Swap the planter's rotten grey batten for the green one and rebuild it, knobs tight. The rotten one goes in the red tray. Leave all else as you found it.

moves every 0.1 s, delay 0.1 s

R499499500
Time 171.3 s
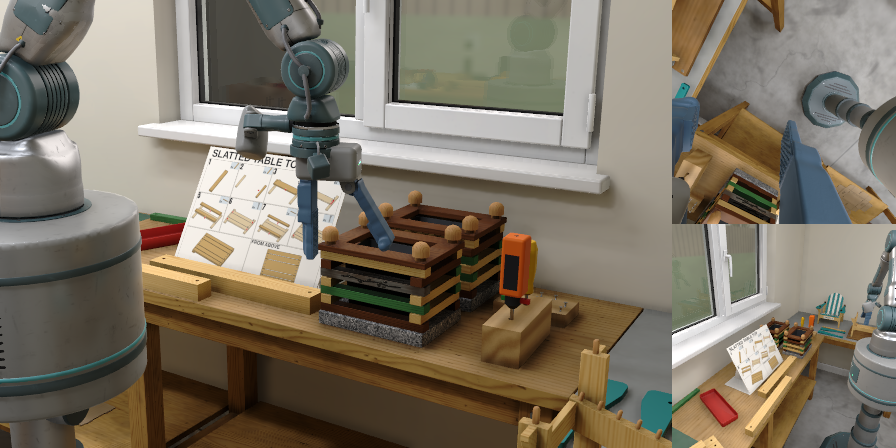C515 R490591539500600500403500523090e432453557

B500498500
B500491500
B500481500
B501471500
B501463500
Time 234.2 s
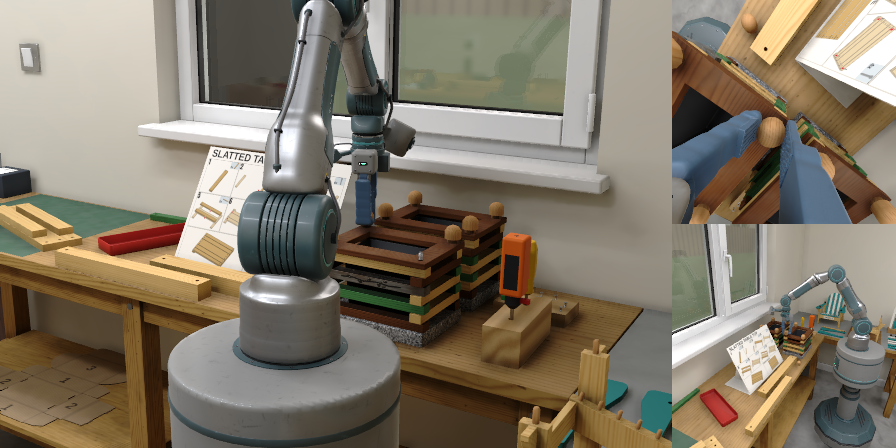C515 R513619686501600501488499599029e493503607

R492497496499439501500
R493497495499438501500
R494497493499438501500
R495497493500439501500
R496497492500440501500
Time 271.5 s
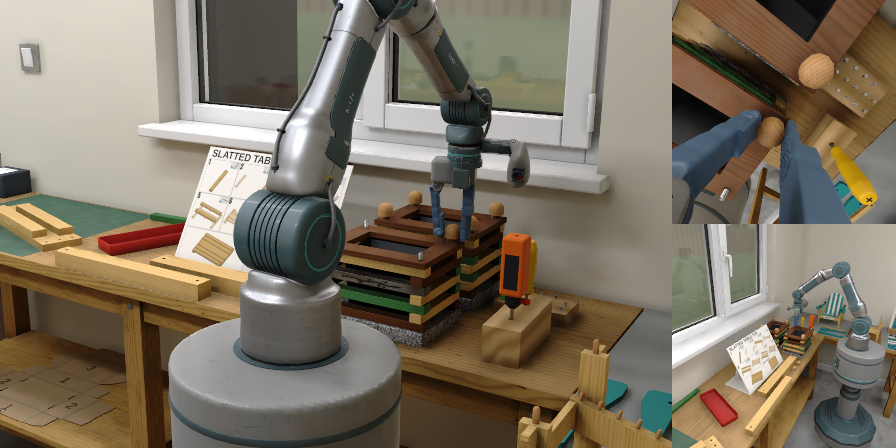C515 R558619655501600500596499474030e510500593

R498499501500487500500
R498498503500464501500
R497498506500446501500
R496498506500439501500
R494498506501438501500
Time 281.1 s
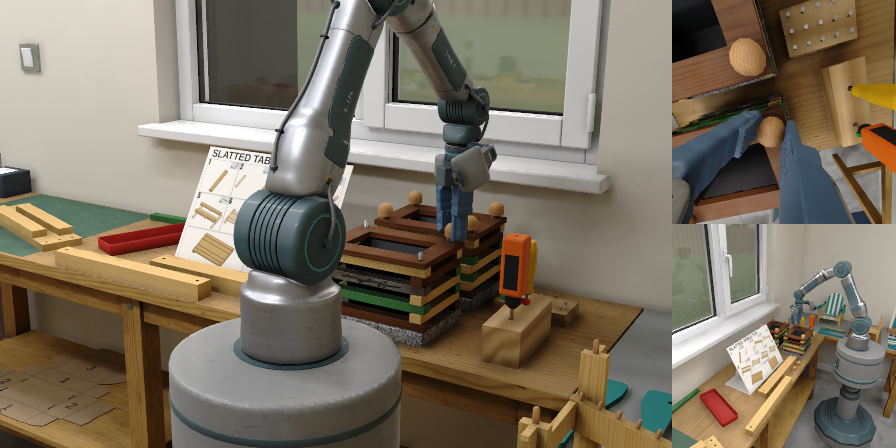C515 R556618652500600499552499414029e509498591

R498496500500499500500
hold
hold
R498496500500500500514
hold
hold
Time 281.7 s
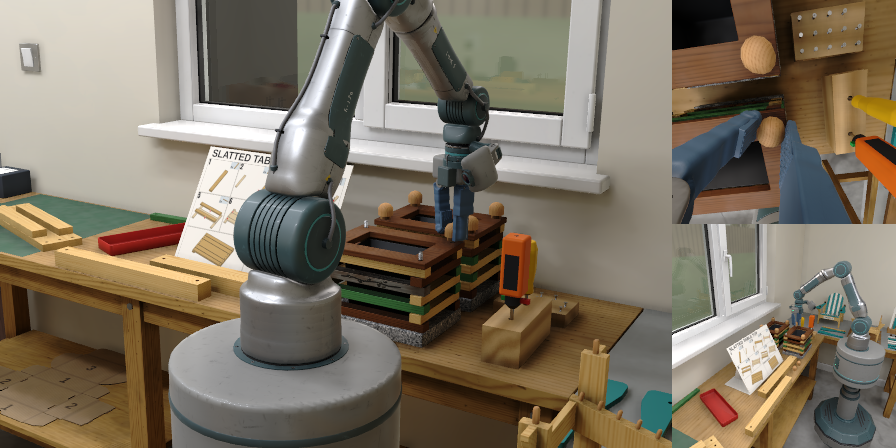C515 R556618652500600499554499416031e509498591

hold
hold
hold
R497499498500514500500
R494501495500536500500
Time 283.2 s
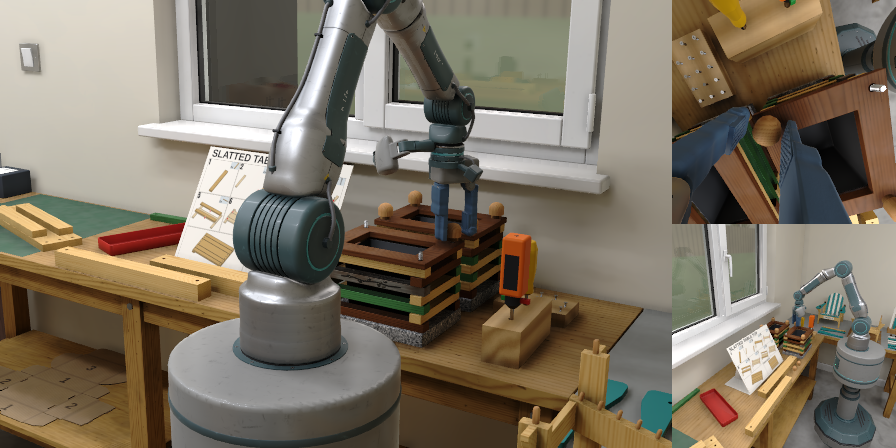C515 R549618655499600500400499497044e506498592

R501500509500560499500
R503499509501560499500
R505498507501560500500
R507498506501559499500
R508499503500559499500
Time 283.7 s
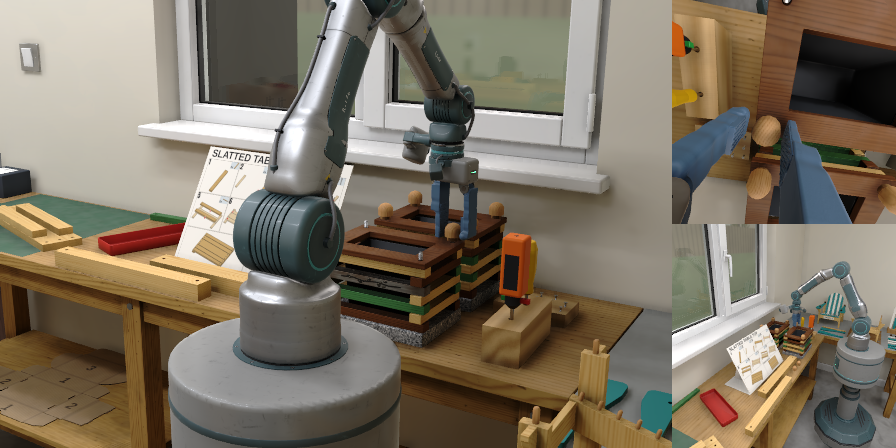C515 R552618660500600500448500585044e508500595

R508499501500559499500
R507498498500552500500
R505498496500539499500
R502499496500523499475
R500499498500510499500
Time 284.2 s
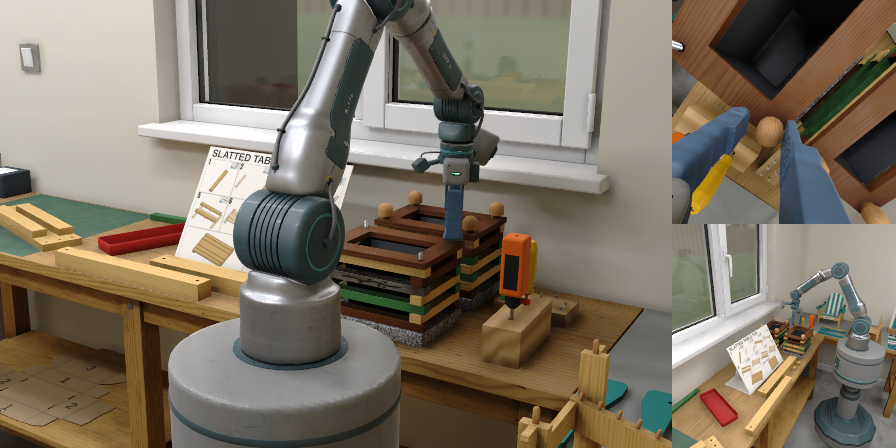C515 R555618660500600500523500597044e510500595

R499499498
hold
hold
hold
R497498499500488500500
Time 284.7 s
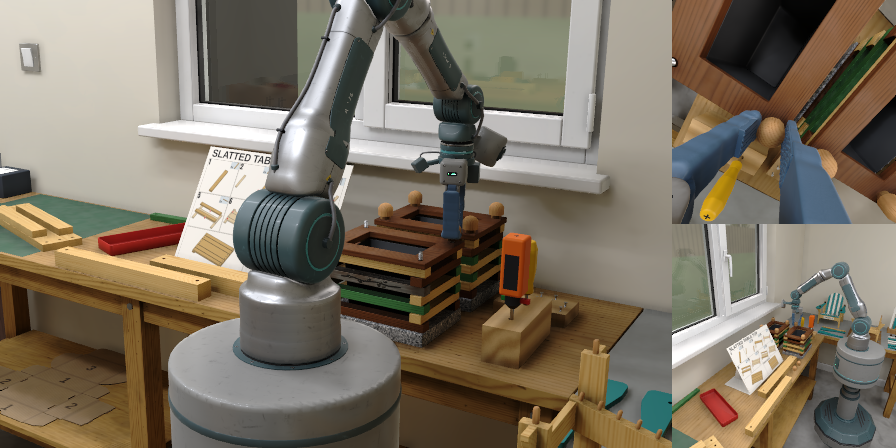C515 R555618659500600500526500597030e510500595

R495498499500467500500
R493498498500450500500
R492497497500444500500
R492497496500443501500
R493497495500443501500
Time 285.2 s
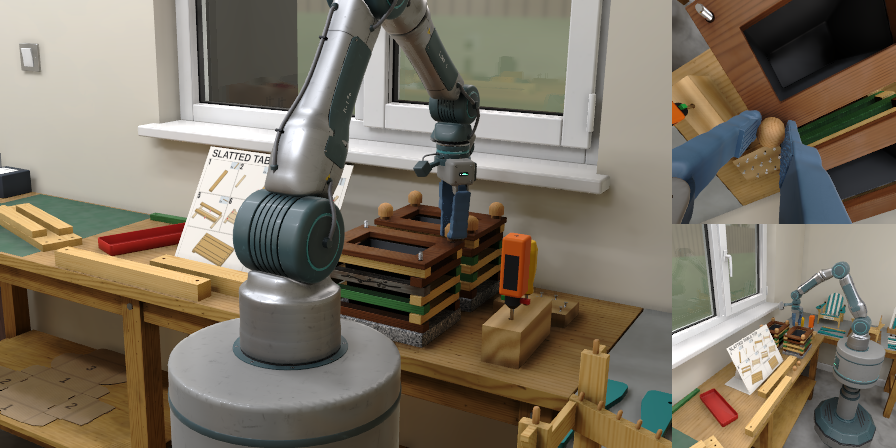C515 R553618659501600501459500591030e508499594

R494497494500444501500
R495497494500444500500
R497497493500444501500
R498497493500444501500
R499497493500444500500
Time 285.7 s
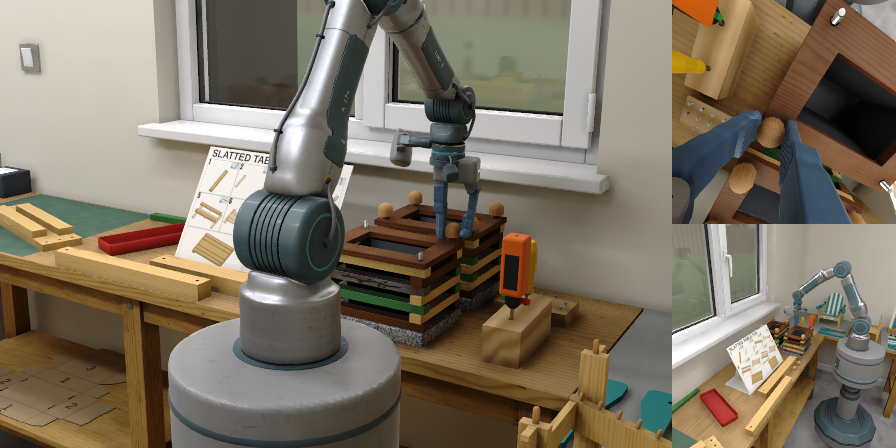C515 R551618656500600500401500515030e507498592

R500497493500444500500
R502496493500444500500
R503496494499444500500
R504496495499444500500
R505496496500444500500
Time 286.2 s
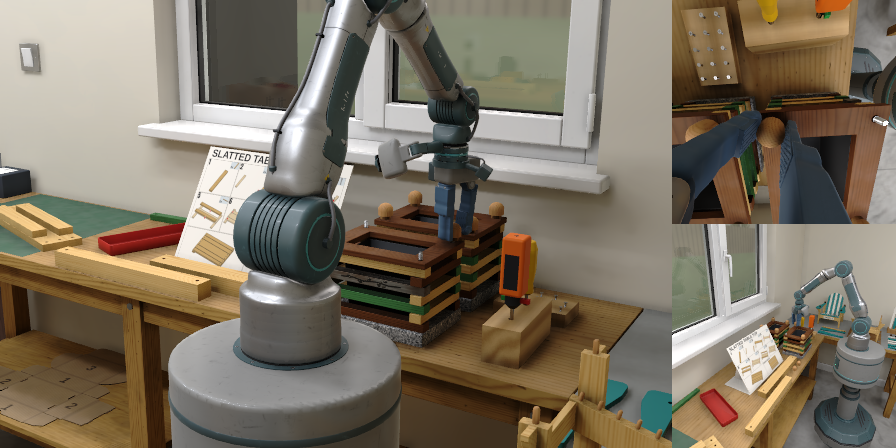C515 R552618653500600500433500426030e507497591

R505496497500443500500
R505496499500443500500
R505496500500444499500
R505496501500444499500
R504496501500456500500
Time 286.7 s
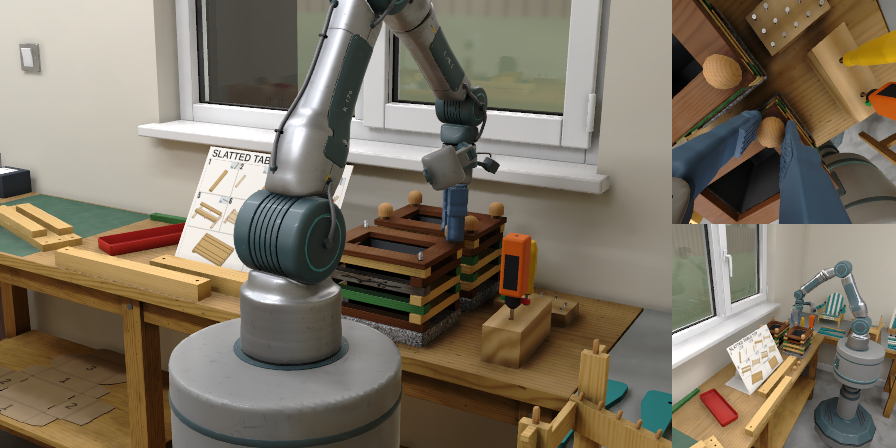C515 R556617652500600500535499406029e508498591

R501499501500477500500
hold
hold
R498485499
R499471499
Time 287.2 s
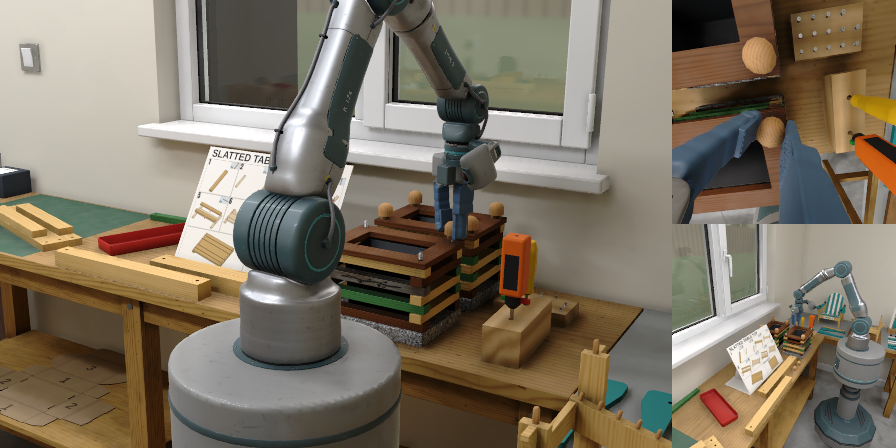C515 R556616653500600499553499415029e508498590

R500461497500506500500
R502462493500514500500
R506472488500528500500
R508484484500539500500
R510492481500545500500
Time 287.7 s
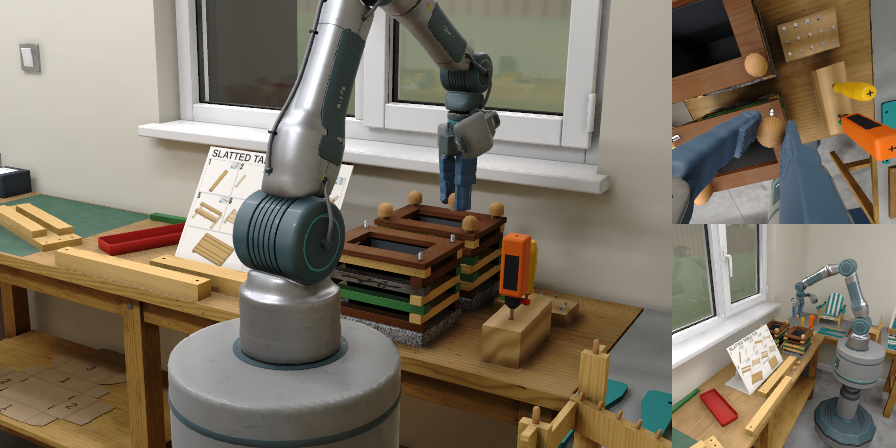C515 R558601649500600500529500404029e504494583

R510493480500546500500
R509492480500546500500
R509492481499546500500
R509492481499546500500
R510492481500546500500
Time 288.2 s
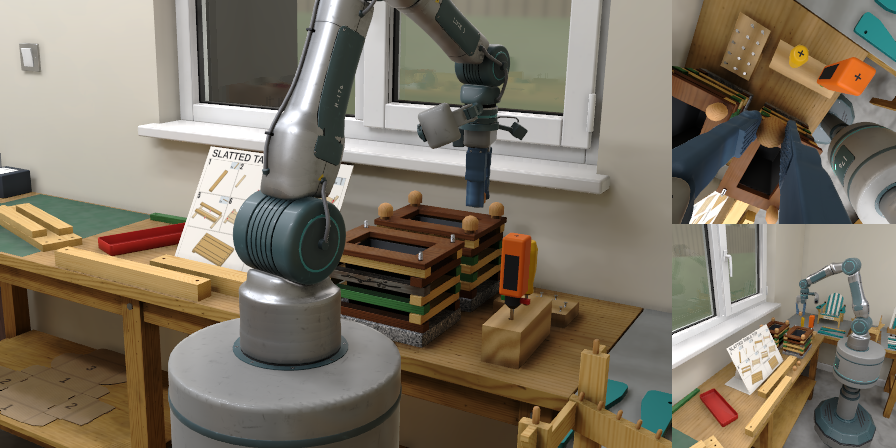C515 R563598640500600499450499414029e504492578

R509492480500546500500
R509492481500546500500
R509494481500546499500
R510495481500546499500
R510497480500546499500
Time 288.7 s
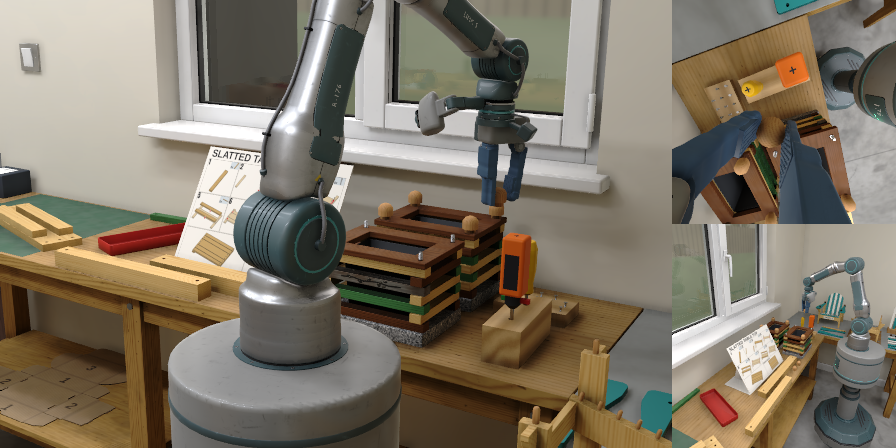C515 R568595630500600500403500478029e504491573

R509498481500546500500
R509499481500546500500
R509498481499546499500
R510498481499546499500
R509498481500546499500
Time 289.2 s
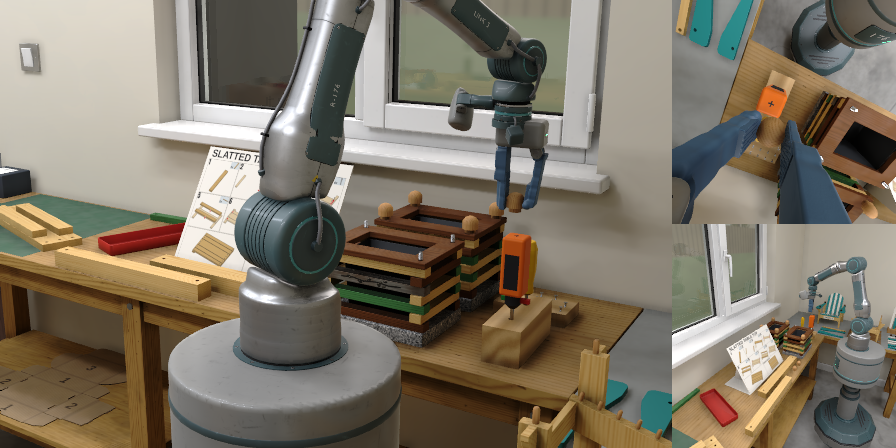C515 R574595621500600500417500556029e504490570

R509499481500546500500
R509499480500546499500
R510499480499546499500
R510498481499546499500
R510498481500547500500
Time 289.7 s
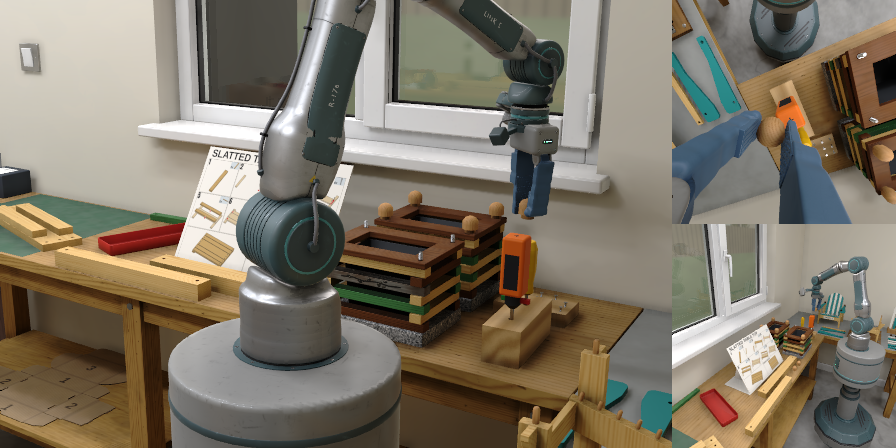C515 R580595610500600500492500600029e505490567

R509499481500547499500
R509502480499546499500
R509506480499546499500
R509515481500546500500
R509525481500546500500
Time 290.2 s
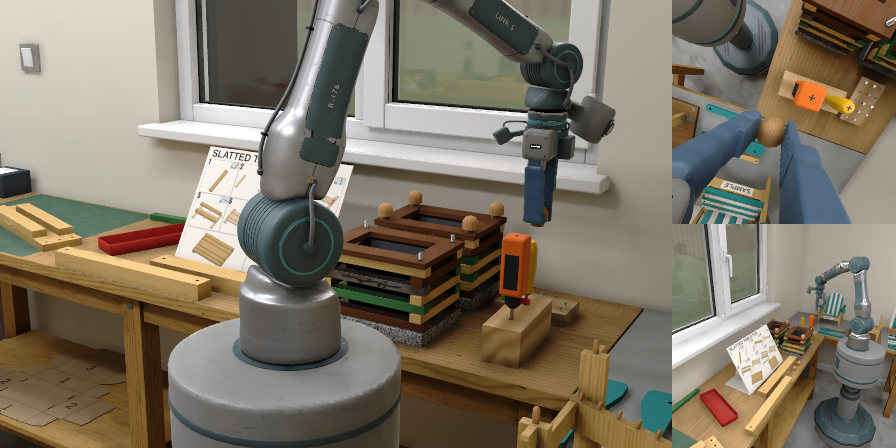C515 R584597601500600500562500578029e508491565

R509534481499546500500
R510539481499546499500
R509542480499547499500
R509543480499546499500
R508547482499543500500
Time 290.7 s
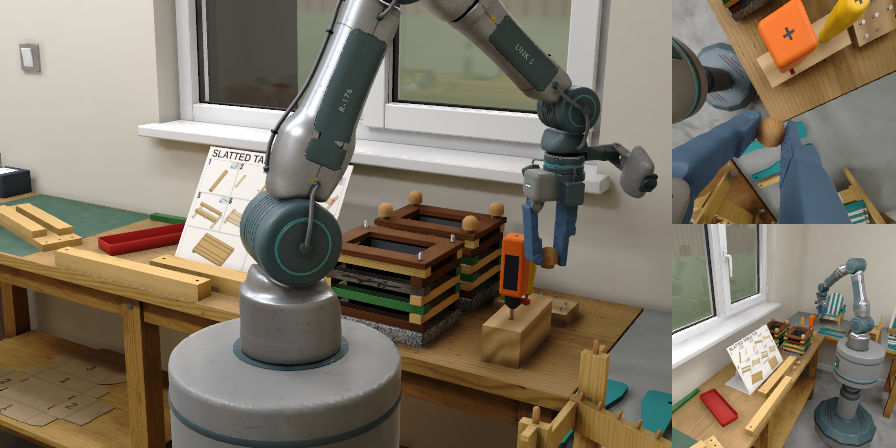C515 R590616592500600500600500508029e520495566

R507551485500538500500
R505554488500529499500
R503554491500521499500
R502554493499516499500
R502551494500513500500
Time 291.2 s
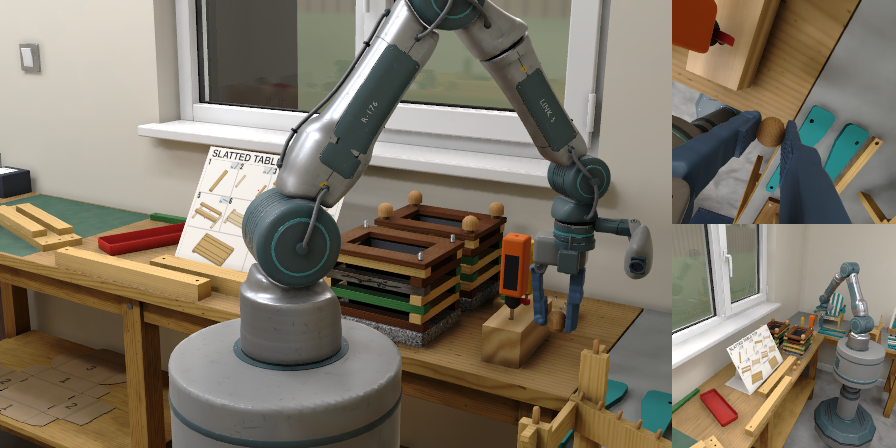C515 R593646585500600500588500452029e538506569

R501540496500508500500
R500527497500504499500
R499517499
R498512499
R499506499
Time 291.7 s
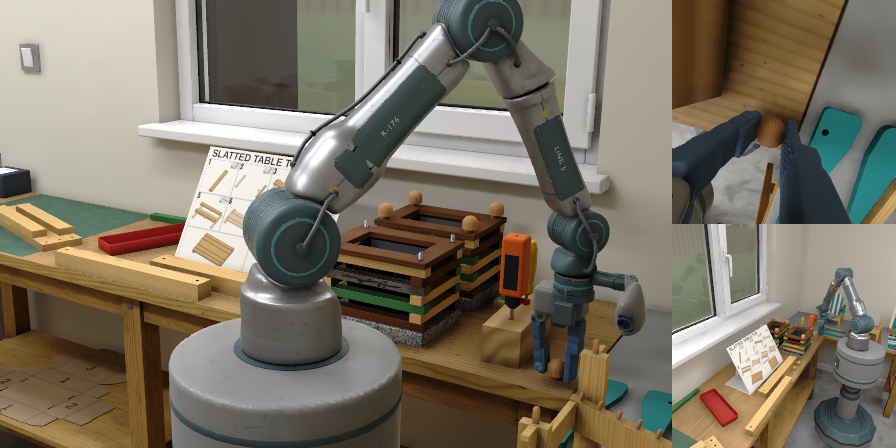C515 R594660584500600499584500445029e547514571

hold
hold
R499500500500500500510
hold
hold
hold
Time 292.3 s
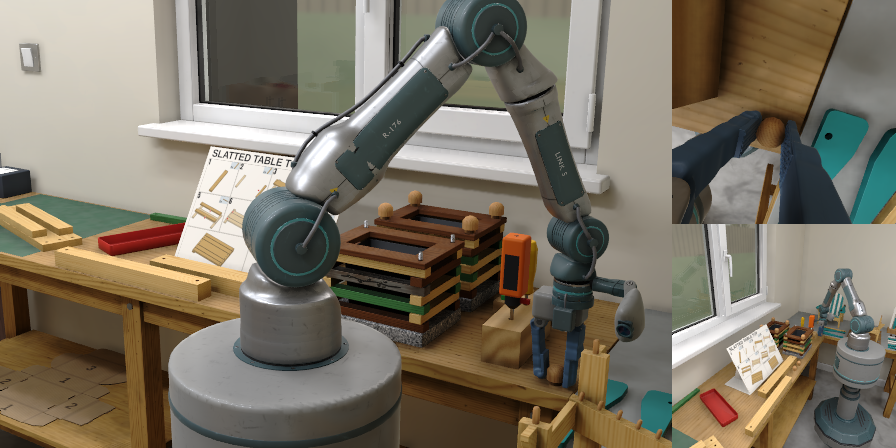C515 R594662584500600500584500445038e548515571

hold
R499498499
R500496499
R501493498
R501484498
R500472498
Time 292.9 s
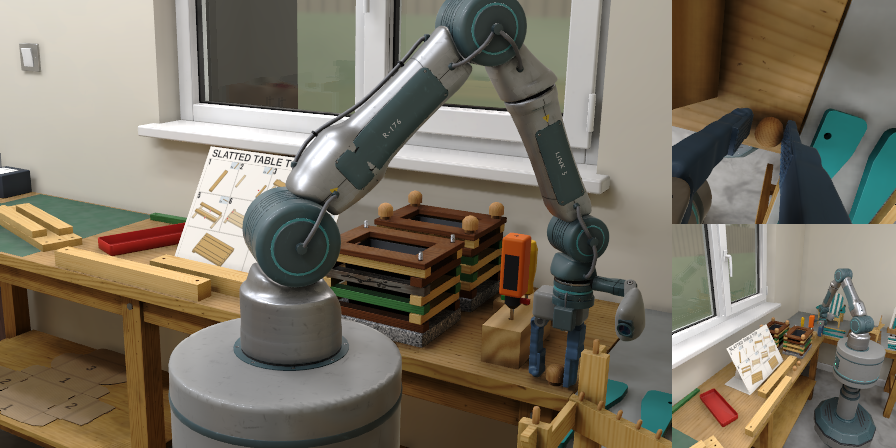C515 R594659584500600500584500445039e547513571

R498460500
R496452501500499500500
R492447504500497500500
R488444506500495500500
R481446510500493500503
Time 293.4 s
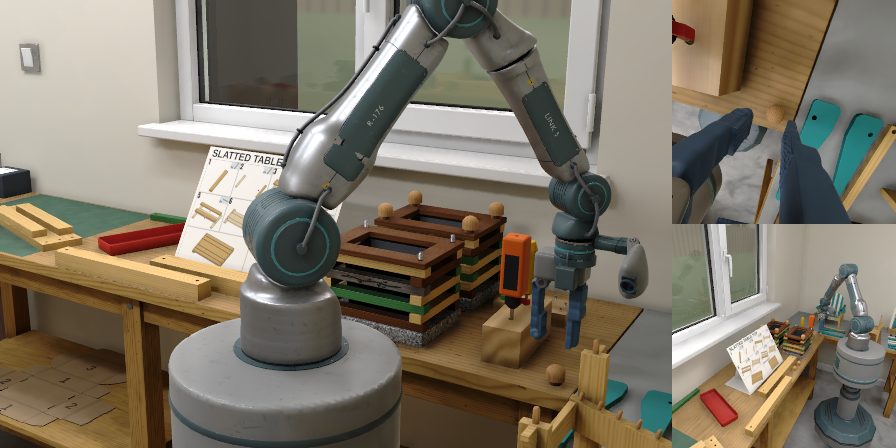C515 R591636585501600500586499449039e530501567

R474451514500491500503
R465460519500488501500
R457469523500485501500
R453475525500483501503
R451476526500482501500
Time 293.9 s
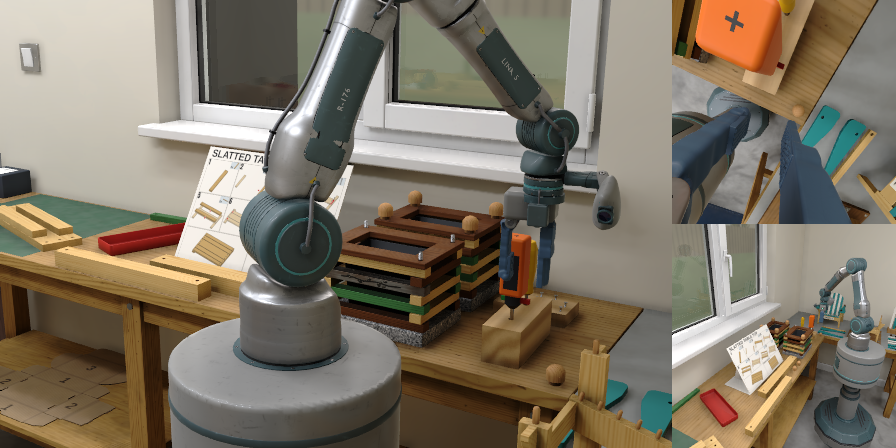C515 R576618594501600499594499466045e508491566

R452476526500482501500
R452476526501483501500
R452478527501483501503
R452479528501483501500
R453484532500484501500
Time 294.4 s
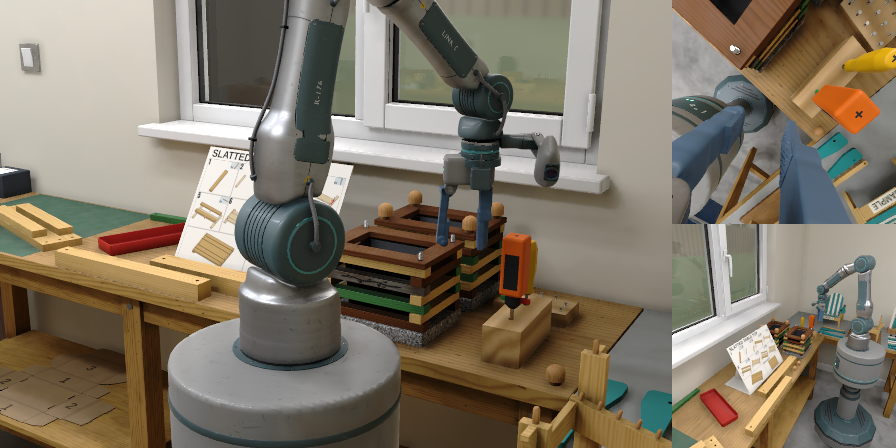C515 R550605610501600499600499499048e489487561

R455491536501485501500
R455498539501485501500
R455500539501485501500
R455500539501485501500
R456499540501485501500
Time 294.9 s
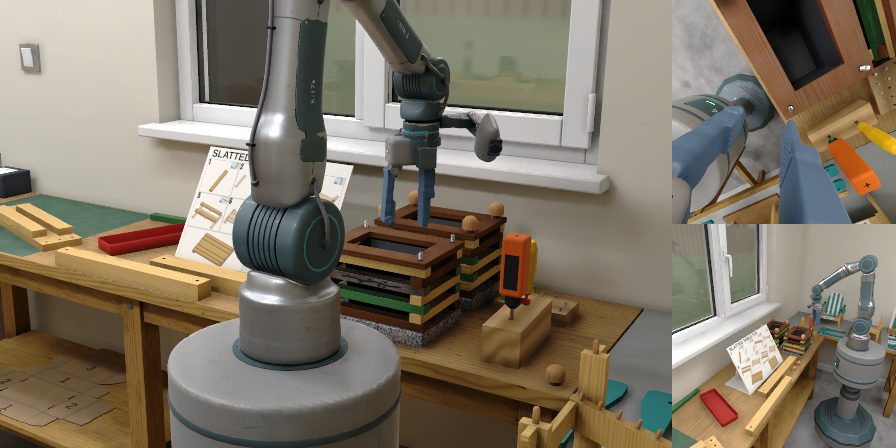C515 R530603627501600499597499523048e485486562

R456500540501485501500
R455500540501485501500
R455502540501486501500
R455504540501486501500
R462510534500488502500
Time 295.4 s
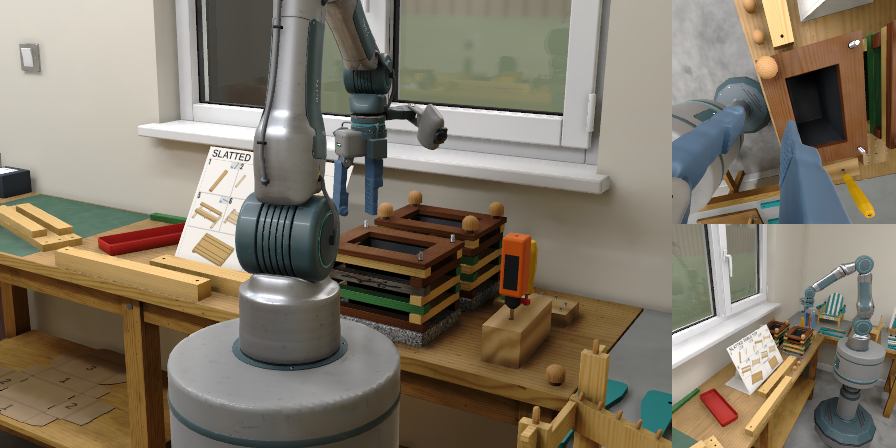C515 R508603648502600499588499547048e485488573

R473516523501491502500
R486516513501495501500
R494509505
hold
hold
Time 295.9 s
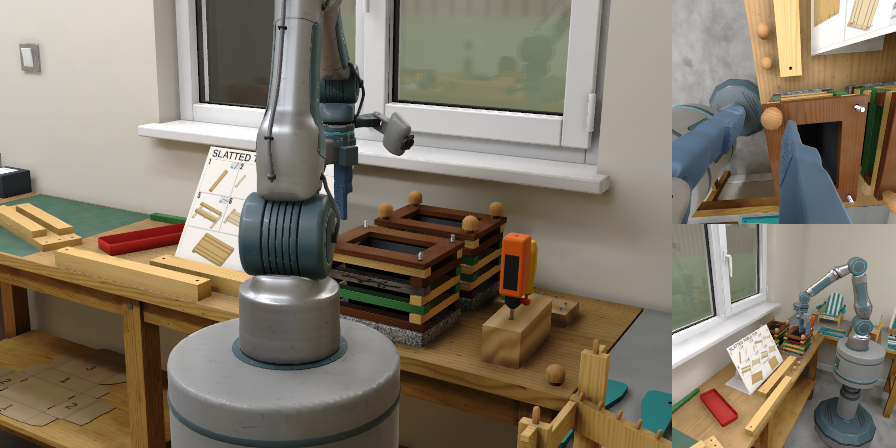C515 R498609657501600499582500557048e484490581

hold
hold
hold
R501499499
hold
hold
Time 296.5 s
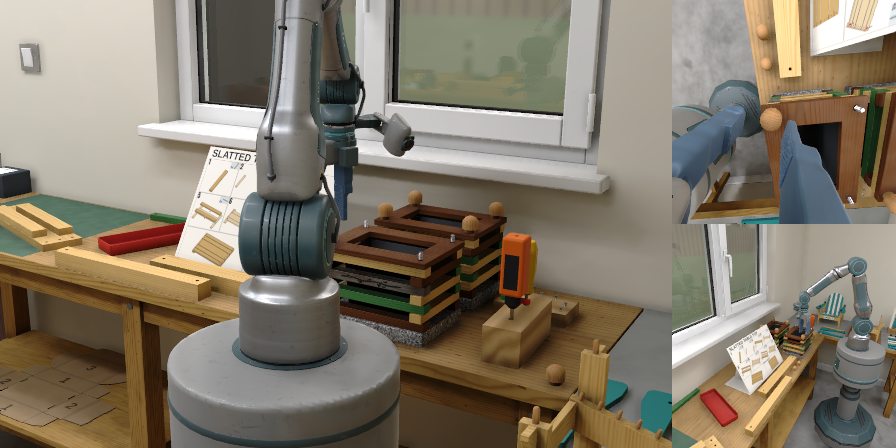C515 R499609657501600500583500556048e484490581

hold
R500512499500500500497
R499523498
R498526497
R496518497
R497509497
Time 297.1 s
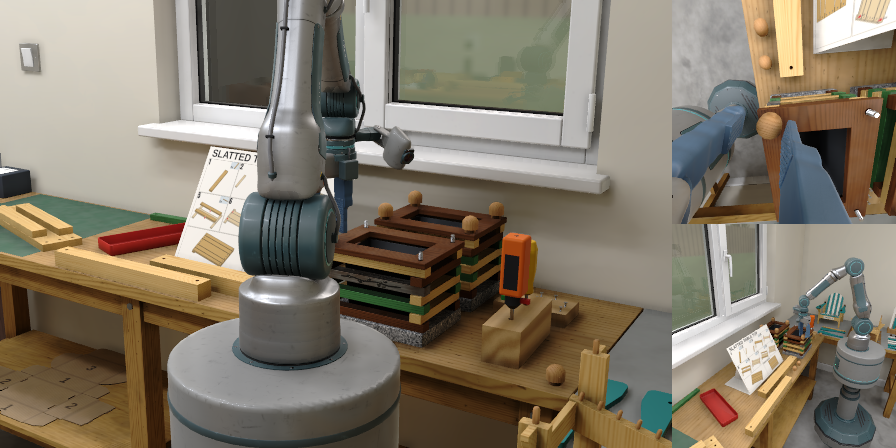C515 R498618657501600500583500556048e485492586

hold
hold
R499499498
hold
hold
R499499498500500500473
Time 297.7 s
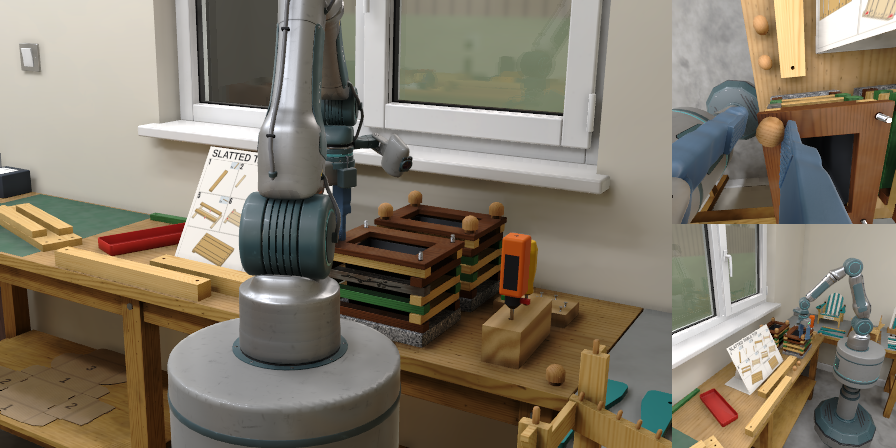C515 R498619656501600500583500556041e485492586

hold
hold
hold
R499499499500492501500
R498498501500479501500
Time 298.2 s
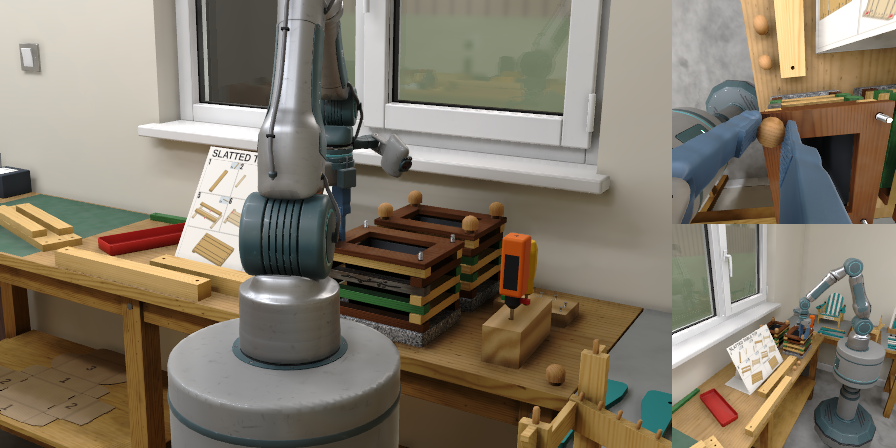C515 R498619656501600500579499562029e485492586

R496498502500464501500
R495498502500451500500
R493497502500444500500
R493497500500442501500
R493497499500442501500
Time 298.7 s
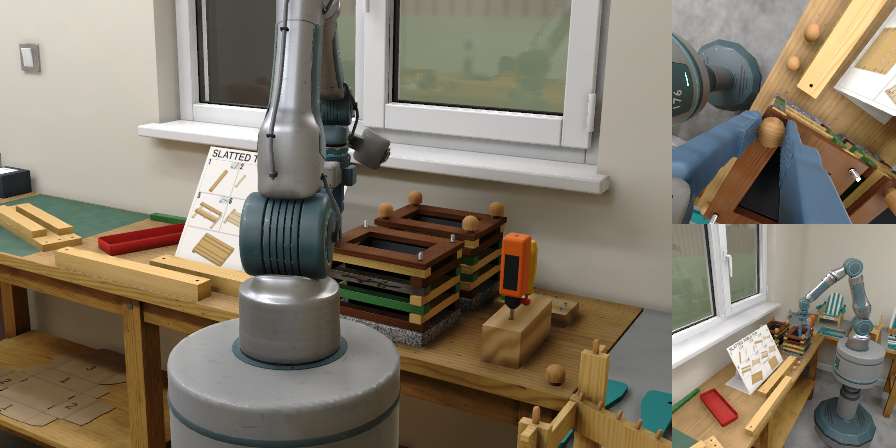C515 R495619658501600501511499599029e484492587

R493497498499442501500
R494497496499442501500
R494497495499442501500
R495497494500442500500
R497497493500442500500
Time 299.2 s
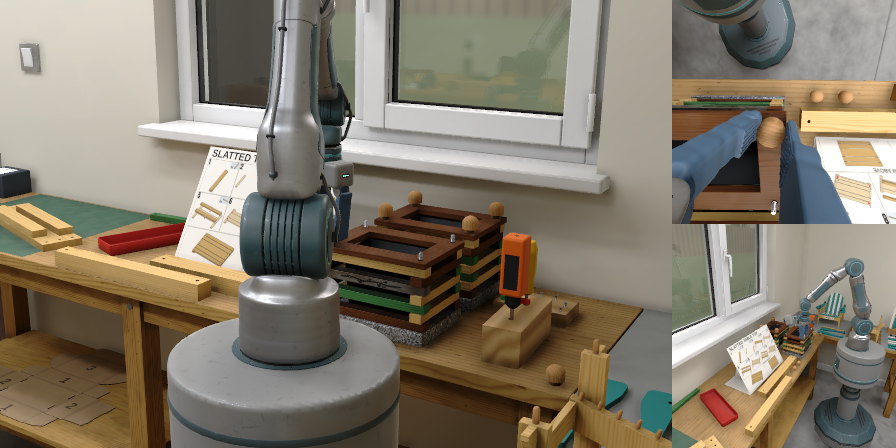C515 R491619656500600501421500561029e483491585

R498497493499443500500
R499497493499442500500
R501496493499442500500
R502496493500442500500
R503496494500442500500
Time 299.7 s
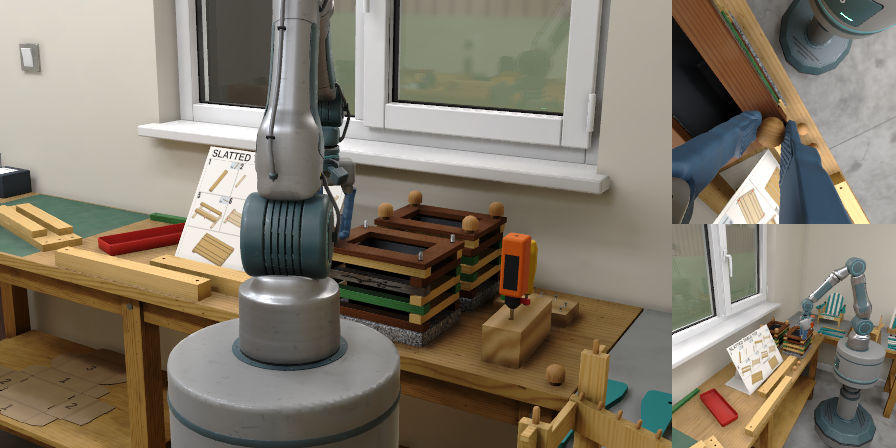C515 R491619652500600500406500465029e483491583

R504496494500442500500
R505496495499442500500
R506496497499442500500
R507496498500442500500
R507496499500442500500
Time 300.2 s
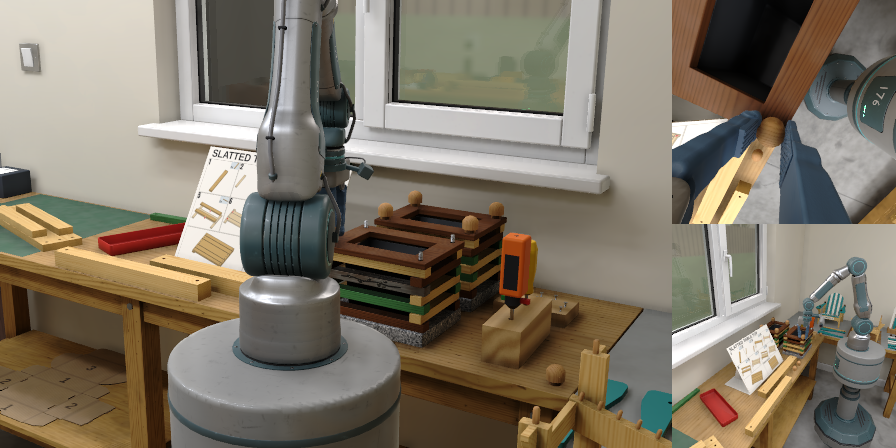C515 R494619650500600500482500402029e484490581

R507496501500442500500
R506496502500442500500
R505496503500442500500
R505496505501442500500
R503496504501454500500
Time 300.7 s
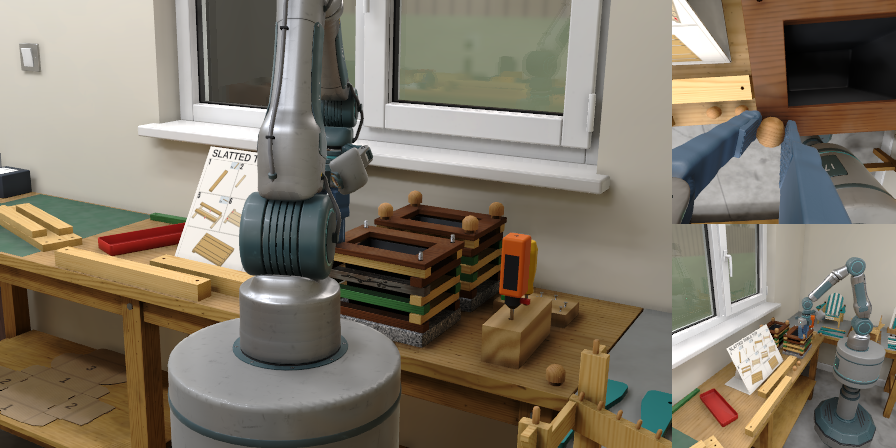C515 R498619651500600499574499433029e485491583

R501496502501476500500
hold
hold
hold
R499496499501500500514
hold
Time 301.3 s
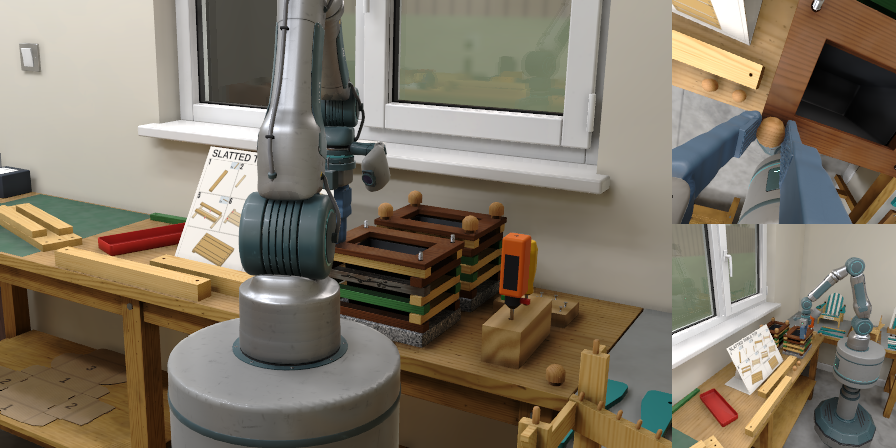C515 R498619652501600499587499451029e485491583

hold
hold
hold
hold
R498499497500514500500
R498501493500538500500
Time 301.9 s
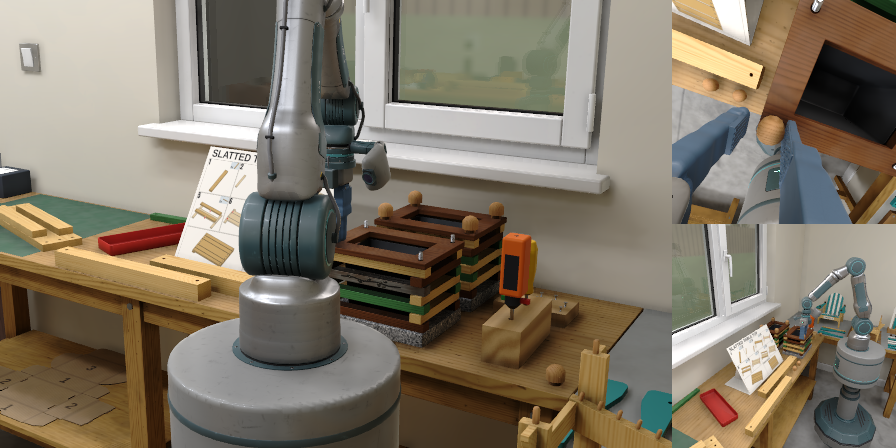C515 R498618652501600500584500446044e485490582

R495501491500557500500
R493501492500563500500
R491499495500563500500
R489499497500563500500
R489499500500564500500
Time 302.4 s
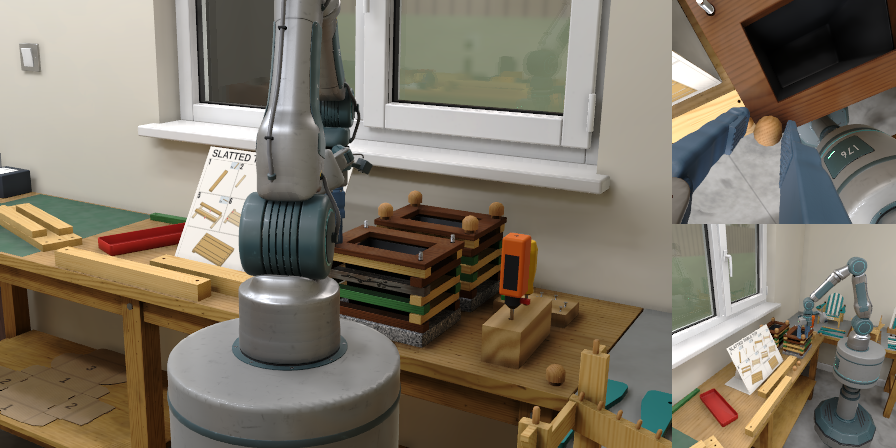C515 R494619649501600500494500400044e484490581

R490499502500564501500
R491499504500563501500
R492499506500563500500
R494499508500563500500
R496499510501563500500
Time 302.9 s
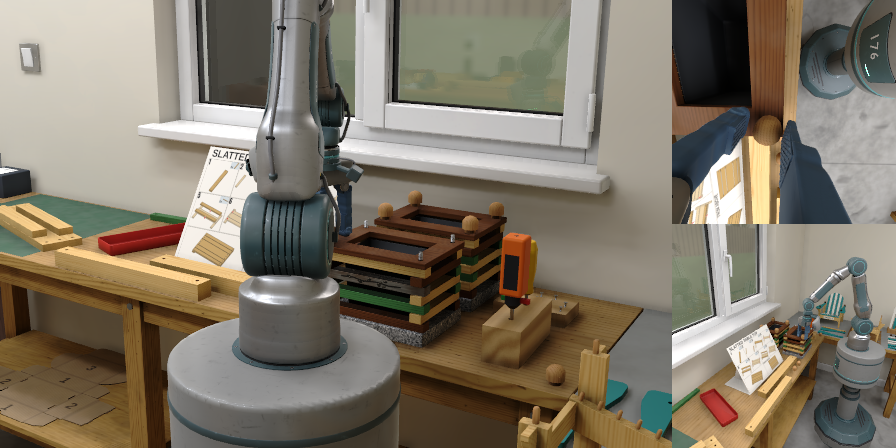C515 R490619652500600499408500462044e483491583

R499499510501563500500
R501499509501564499500
R503499509501564499500
R505499508500563500500
R507499506500563500500
